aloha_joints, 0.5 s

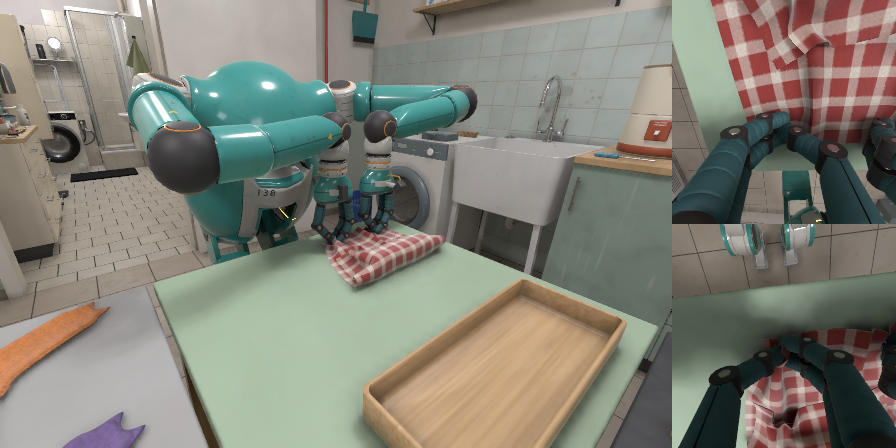R joints 100 33 -72 120 80 -93 21, 335 21 815, 0 1 -100, 5 100 1, 0, tips 0 -7 143, 12 5 145, -12 6 145. L joints 100 66 -78 137 -97 82 1, 345 139 817, 0 0 -100, -6 -100 0, 0, tips 0 0 144, 12 -2 146, -12 -1 146. Torso joints 396. Base. Camera 862 -375 1118, -74 56 -38, 61 80 1
[1.737, 1.147, -1.361, 2.391, -1.691, 1.428, 0.011, 0.00, 0.000, 0.000, 0.144, 0.012, -0.002, 0.146, -0.012, -0.001, 0.146, 1.751, 0.572, -1.265, 2.099, 1.391, -1.623, 0.369, 0.00, 0.000, -0.007, 0.143, 0.012, 0.005, 0.145, -0.012, 0.006, 0.145, 0.396, 0.000, 0.000, 0.000]

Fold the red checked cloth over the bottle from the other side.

[1.774, 1.158, -1.326, 2.364, -1.615, 1.450, -0.023, 0.00, 0.000, -0.016, 0.135, 0.012, 0.013, 0.139, -0.012, 0.012, 0.139, 1.782, 0.586, -1.228, 2.080, 1.441, -1.643, 0.343, 0.00, 0.000, 0.006, 0.137, 0.012, -0.005, 0.140, -0.012, -0.006, 0.140, 0.395, 0.000, 0.000, 0.000]
